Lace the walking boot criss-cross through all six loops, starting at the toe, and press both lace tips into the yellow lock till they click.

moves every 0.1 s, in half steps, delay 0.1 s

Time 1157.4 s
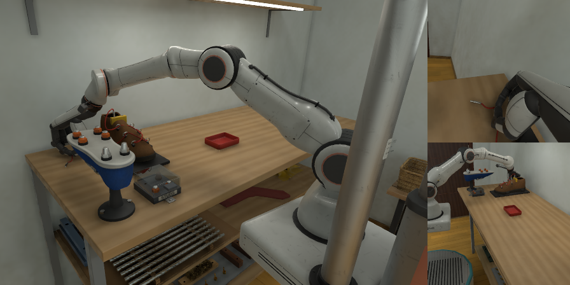C522 R384614481500600500401500515000t524554655i527571656m509564591r486560581l469558574e508525436

hold
hold
hold
hold
hold
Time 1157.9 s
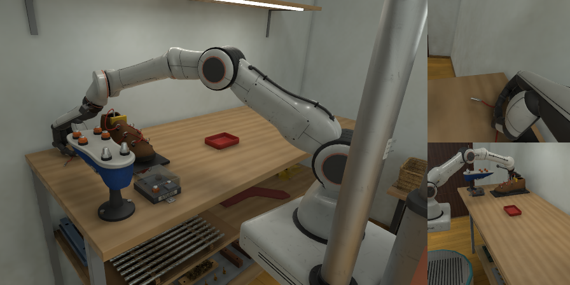C522 R384614482500600500401500515000t524554655i527571656m509564591r486560581l469558574e508526436

hold
hold
hold
hold
hold
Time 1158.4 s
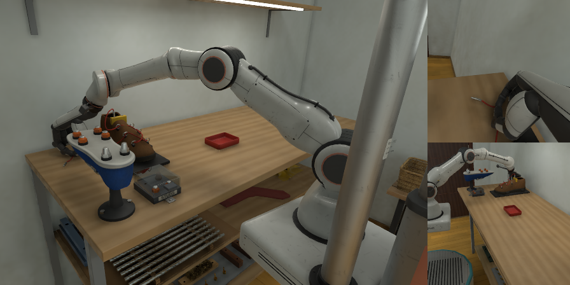C522 R384614482500600500401500515000t524554655i527571656m509564591r486560581l469558574e508526436

R502500496500498500500m500500501r499500500
R502500490500494500500t500501499i499502499m500500503r500499502l501499502
R501500483501486501500t500494500i498512500m500496506r500498506l501498505
R501500475501480501500t500490500i497518500m500499506r500498510l501498509
R500500465500478500500t500490501i498516501m499500510
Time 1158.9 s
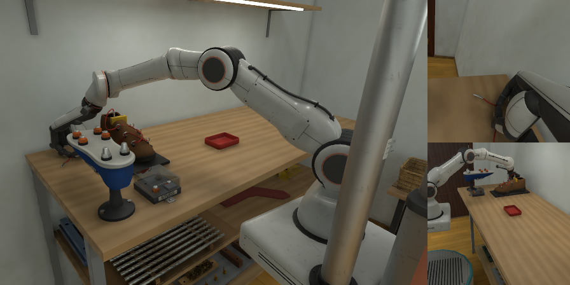C522 R384615478500600501400500505002t524548655i526582656m509561597r486558588l470556580e508526436

R499498460500476500500t500494500m499501508r500499506l500500505
R499496463500480500500t500498500m500499505r500500503l500500502
R502498469499486501500m500500502r500500502
R502498479
R505498487499498499500
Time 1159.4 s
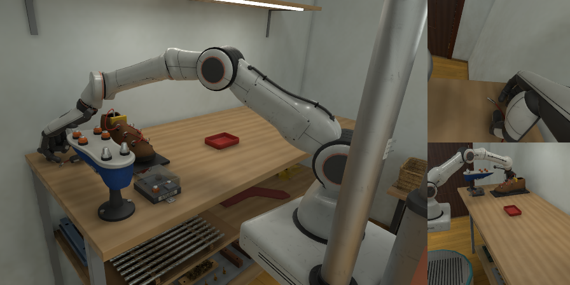C522 R383615470499600501401499490012t524543655i525591657m509561605r486557594l469556585e508525434

hold
hold
hold
hold
Ri500499500
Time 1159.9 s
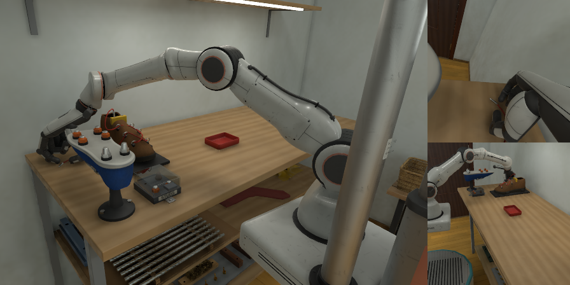C522 R383615469500600501401500489012t524543655i525591657m509561605r486557594l470556585e507525434

hold
hold
hold
R496498493t500503500i500497500
R489500488t500505500i500495500
